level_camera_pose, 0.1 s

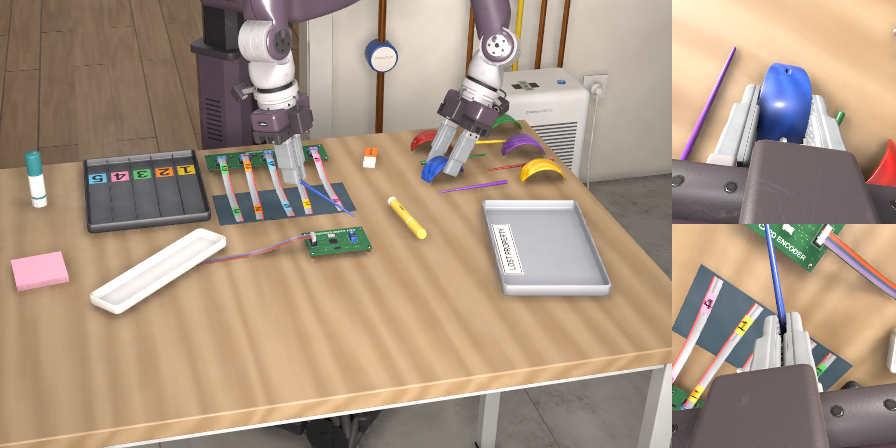R -62 787 1504, 18 98 -6, -53 5 -85, 6. L 196 854 1678, -42 86 -28, -55 1 84, 39. Camera 879, 0 50 86, 100 -1 0
R484697626518598494447505415006 L549714670458586472445501584039

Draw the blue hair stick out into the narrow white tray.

R480697624514598490434502425006 L549714670458586472445501584029
